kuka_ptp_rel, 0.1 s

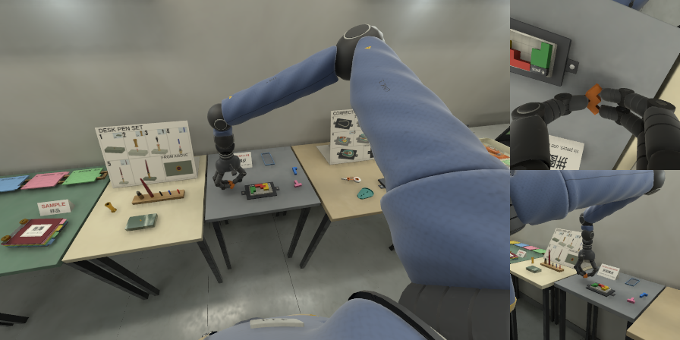R joints 107 20 -119 106 -63 8 73, 716 -28 820, 0 0 -100, -20 98 0, 17, tips 0 -22 159, 15 17 160, -15 17 160. Torso joints 623. Camera 138 -22 1444, 71 -16 -68, -22 -98 0

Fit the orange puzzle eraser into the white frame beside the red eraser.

PTP_REL {A1 0.91, A2 0.29, A3 -0.86, A4 0.68, A5 0.54, A6 0.29, A7 -8.66}
GRIP(2.3)
SET_torso({t1 1.1})
